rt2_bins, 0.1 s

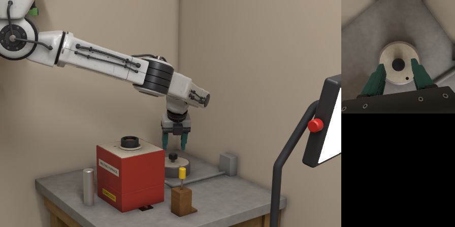R 933 157 100, 15 31 -94, 90 -43 0, 54. Base. Camera -173 -1368 713, 56 79 -26, 82 -58 1

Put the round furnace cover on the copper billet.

0 128 128 120 127 127 128 108 128 128 128
